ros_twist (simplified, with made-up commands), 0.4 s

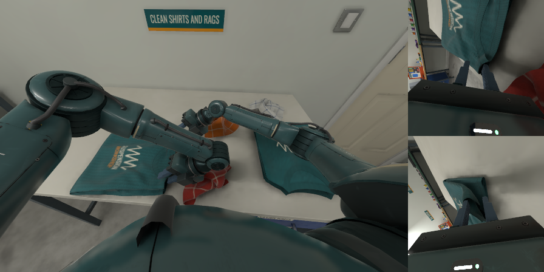R 543 -18 858, 20 75 -63, -17 -61 -78, 30. L 349 49 853, 21 74 -63, -18 -61 -77, 30. Base. Head -14 46. Camera 108 -20 1278, 68 -17 -72, -25 -97 0

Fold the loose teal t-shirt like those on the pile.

right_twist: {linear: {x: -0.021, y: -0.073, z: 0.080}, angular: {x: -0.63, y: 0.18, z: 0.00}}
right_gripper: {position: 0.034}
left_twist: {linear: {x: -0.019, y: -0.072, z: 0.081}, angular: {x: -0.63, y: 0.18, z: 0.01}}
left_gripper: {position: 0.034}
cmd_vel: {linear: {x: 0.000, y: 0.000}, angular: {z: 0.000}}
head: {pan: 0.00, tilt: 0.00}
